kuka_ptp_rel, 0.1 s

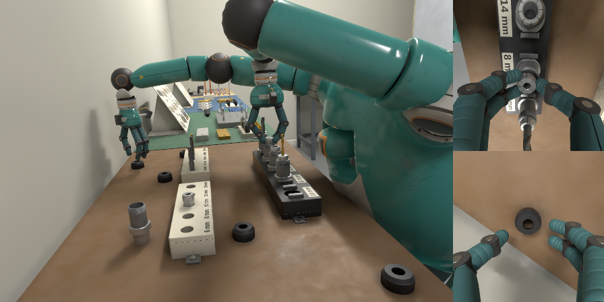R joints 122 50 -110 35 -58 85 52, 685 -334 913, 1 -1 -100, -70 71 -1, 50, tips 0 -34 145, 12 34 147, -12 33 147. L joints 143 17 -79 99 -65 80 109, 275 -159 966, -1 1 -100, 100 -3 -1, 15, tips 0 17 145, 12 -16 146, -12 -15 146. Torso joints 393. Base. Camera 445 675 1175, -6 -96 -27, -99 8 -7

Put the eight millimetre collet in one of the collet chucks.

L: PTP_REL {A1 0.04, A2 0.08, A3 0.07, A4 -0.06, A5 0.08, A6 0.11, A7 -0.09}
L: GRIP(1.7)
L: SET_thumb({thumb_x 0.0, thumb_y 8.0, thumb_z 2.0})
L: SET_index({index_x 0.0, index_y -5.0, index_z 2.0})
L: SET_middle({middle_x 0.0, middle_y -4.0, middle_z 1.0})
